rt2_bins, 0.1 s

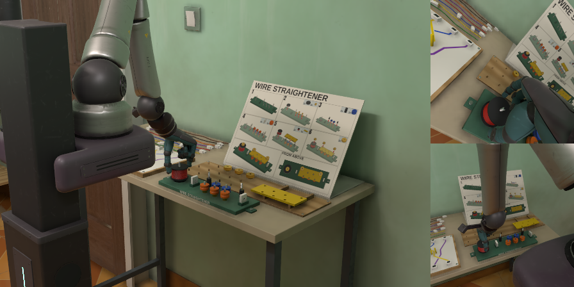R 433 166 51, 0 0 -100, 100 1 0, 44, tips 14 6 124, 15 87 126, 7 43 69, -10 42 59, -22 40 54. Base. Camera -634 -1068 632, 67 68 -30, 71 -70 0

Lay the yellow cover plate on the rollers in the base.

0 128 128 132 128 128 128 138 128 128 128 128 128 128 128 128 129 128 128 128 128 128 128 128 128 128
